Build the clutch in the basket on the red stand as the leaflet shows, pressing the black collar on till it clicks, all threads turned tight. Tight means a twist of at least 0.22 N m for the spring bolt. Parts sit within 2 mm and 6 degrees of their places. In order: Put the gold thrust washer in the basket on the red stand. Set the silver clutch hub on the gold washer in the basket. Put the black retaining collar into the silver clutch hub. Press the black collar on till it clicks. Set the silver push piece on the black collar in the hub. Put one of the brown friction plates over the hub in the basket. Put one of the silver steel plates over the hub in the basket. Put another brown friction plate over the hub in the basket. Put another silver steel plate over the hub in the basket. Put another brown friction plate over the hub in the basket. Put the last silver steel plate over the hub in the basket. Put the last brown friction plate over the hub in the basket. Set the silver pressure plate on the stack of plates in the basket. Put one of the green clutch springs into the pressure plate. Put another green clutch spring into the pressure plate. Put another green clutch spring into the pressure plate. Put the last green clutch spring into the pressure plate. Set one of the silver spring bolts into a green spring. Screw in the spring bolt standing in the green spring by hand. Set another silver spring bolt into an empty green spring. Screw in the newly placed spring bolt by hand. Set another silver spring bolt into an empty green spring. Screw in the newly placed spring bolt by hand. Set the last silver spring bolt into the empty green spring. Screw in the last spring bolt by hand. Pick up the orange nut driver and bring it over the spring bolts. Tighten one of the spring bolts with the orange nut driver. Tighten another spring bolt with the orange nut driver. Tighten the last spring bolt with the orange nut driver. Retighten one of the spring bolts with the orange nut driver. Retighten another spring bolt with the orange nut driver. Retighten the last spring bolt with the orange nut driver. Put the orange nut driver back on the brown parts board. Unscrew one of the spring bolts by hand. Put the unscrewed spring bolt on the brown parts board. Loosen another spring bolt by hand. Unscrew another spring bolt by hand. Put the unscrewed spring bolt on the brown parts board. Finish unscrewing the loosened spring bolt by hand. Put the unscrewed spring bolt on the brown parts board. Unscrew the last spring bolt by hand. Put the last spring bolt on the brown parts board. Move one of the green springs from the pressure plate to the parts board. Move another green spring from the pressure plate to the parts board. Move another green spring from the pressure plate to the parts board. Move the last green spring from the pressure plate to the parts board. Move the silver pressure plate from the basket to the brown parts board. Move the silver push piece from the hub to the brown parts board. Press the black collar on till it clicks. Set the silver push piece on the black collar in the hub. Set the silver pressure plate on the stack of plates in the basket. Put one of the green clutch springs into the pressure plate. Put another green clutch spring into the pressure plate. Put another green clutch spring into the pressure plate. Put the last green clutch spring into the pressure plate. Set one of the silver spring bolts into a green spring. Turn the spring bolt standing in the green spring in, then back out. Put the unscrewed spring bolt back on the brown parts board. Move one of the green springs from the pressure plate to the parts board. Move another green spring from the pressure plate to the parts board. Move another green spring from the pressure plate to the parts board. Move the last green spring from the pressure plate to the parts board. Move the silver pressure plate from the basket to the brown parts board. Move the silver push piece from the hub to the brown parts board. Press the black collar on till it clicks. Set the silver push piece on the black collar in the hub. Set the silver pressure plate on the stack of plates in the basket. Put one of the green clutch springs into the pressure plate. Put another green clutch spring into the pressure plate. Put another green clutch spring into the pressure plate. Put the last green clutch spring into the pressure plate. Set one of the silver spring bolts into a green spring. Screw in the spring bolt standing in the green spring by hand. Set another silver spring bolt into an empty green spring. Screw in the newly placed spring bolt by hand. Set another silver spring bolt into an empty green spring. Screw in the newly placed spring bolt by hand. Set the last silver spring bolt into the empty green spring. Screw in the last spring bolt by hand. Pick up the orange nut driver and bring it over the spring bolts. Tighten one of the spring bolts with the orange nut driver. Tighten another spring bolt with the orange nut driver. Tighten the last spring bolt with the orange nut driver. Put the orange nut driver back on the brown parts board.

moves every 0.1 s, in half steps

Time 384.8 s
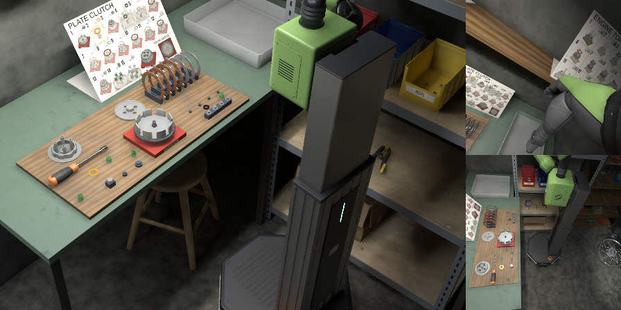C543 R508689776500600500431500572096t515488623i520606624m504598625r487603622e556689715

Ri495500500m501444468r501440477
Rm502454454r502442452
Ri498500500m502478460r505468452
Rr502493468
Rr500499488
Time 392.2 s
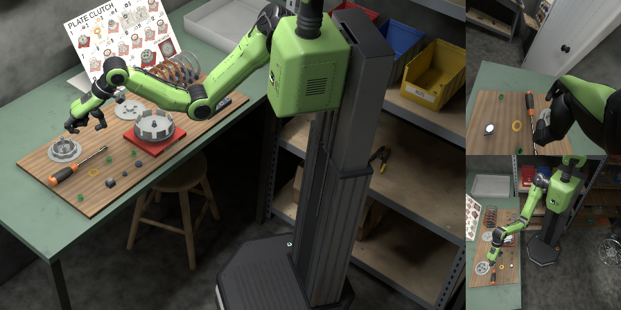C543 R406817616501600500404501473028t516517606i517576608m506544574r490540566e488806641

R498544500
R498562500
R498582502
R498590502
R500586502500502502500
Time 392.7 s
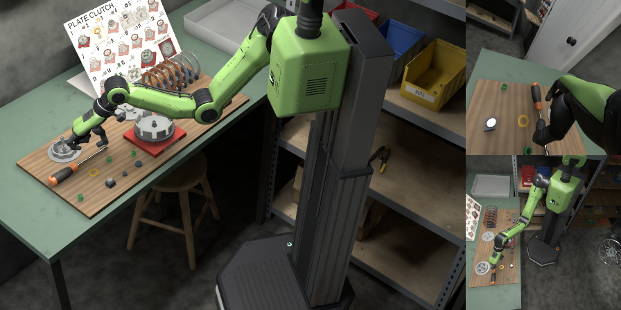C543 R405836616501600501404501473028t516517606i517576608m506544574r490540566e493811642

R500574502
R502554502
R502534502
R500516500
R500506500
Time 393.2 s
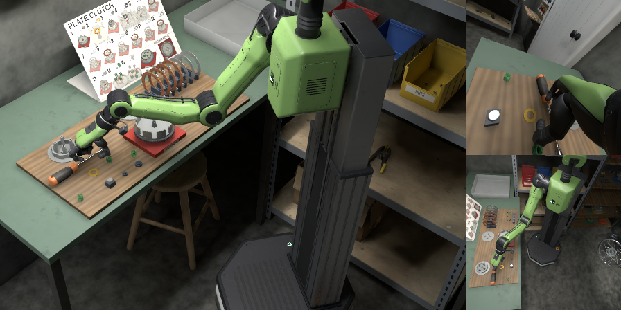C543 R405846616500600500403500474028t516517606i517576608m506544574r490540566e497814643

hold
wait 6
R500514496500500500500
R500530492
R501548490500498500500
R501552490500498500500
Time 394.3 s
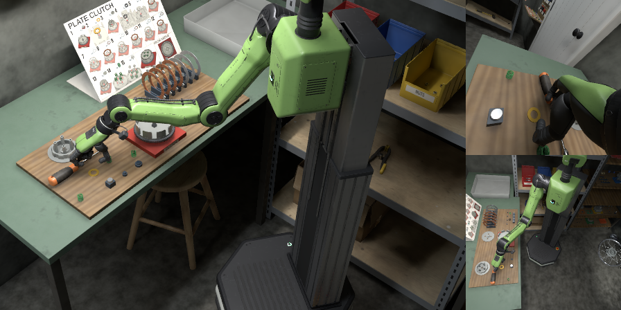C543 R405852615500600500404500473028t516517606i517576608m506544574r490540566e497814643

R504546492500498500500
R502530496
R500516500
R500504500
Ri499501500
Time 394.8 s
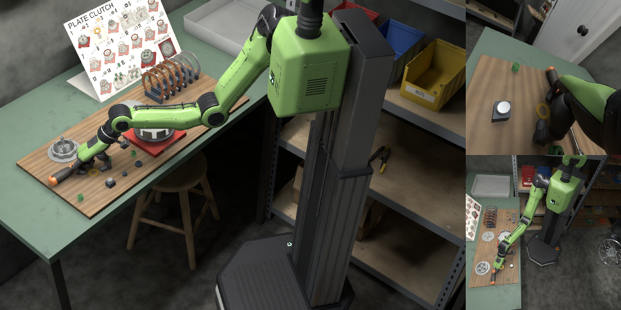C543 R405859614500600500404500472028t516517606i517576607m506544574r490540566e498815643

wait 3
R500500500
hold
Ri500500501
hold
hold
R500500500
hold
hold
Rt501505500i501495500
hold
R500500502i500495500
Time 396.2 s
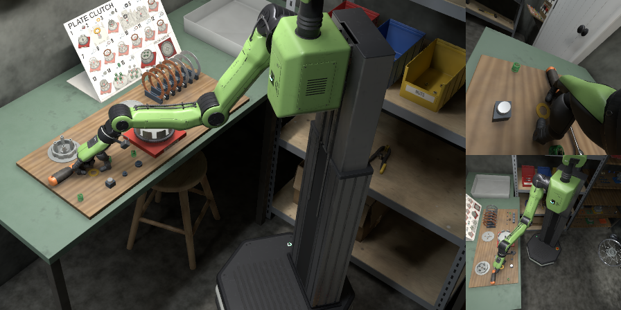C543 R406858614500600500404500472023t517521606i517573608m506544574r490540566e498815643

Rt500502500i500495500
R500498500i500495500
Ri501495500
Rt500496500i501495500
Ri501495500
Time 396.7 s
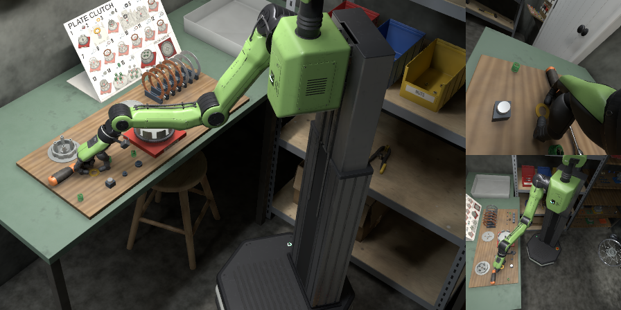C543 R406858614500600500404500472018t517522606i518566608m506544574r490540566e498815643

Ri500495500
Ri500495500
Ri500495500
R500502500i500497500
Rt500503500i501498499m500500499r500500499
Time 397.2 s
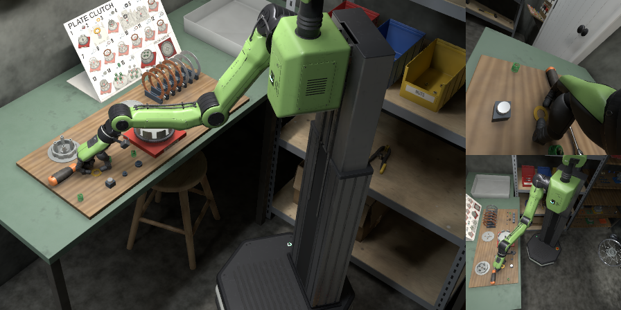C543 R406858614500600500404500472017t517519606i518559608m506544574r490540566e498815643

Rt500506499i501497498m500500497r500500497
hold
Rt500504499i500496498m500500497r500500497
Rt500503500i500497499m500500497r500500497
Rm500500497
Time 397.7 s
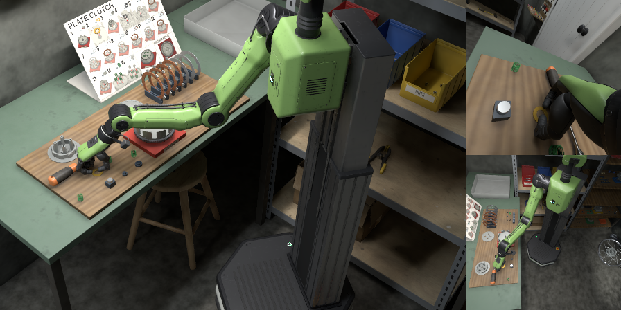C543 R406858614500600500404500472009t517526605i519555606m507544570r490540562e498815643

Rt500502500i500498500m500500497r500500497
Rt500502500i500498500m500500497r500501497
Rt501502500i500498500m500500497
Rt501502500i500498500
Rt501502500i500498500m500501498r500501499
Rt500502500i500498500
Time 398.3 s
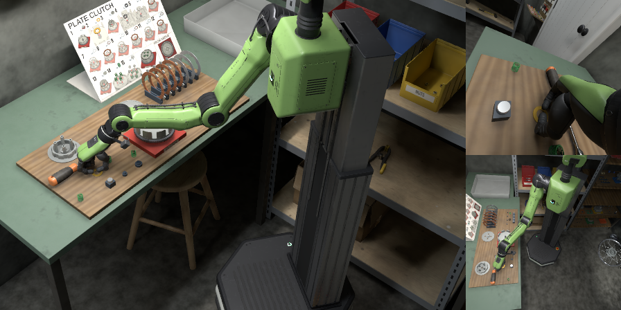C543 R406858614500600500404500472003t517530605i519551606m507544565r490542558e498815643

Rt500502500i500498500
Rt500502500i500498500
Rt500503500i500497500
hold
Rt500503499
Rt500503499
R502500500i500501500
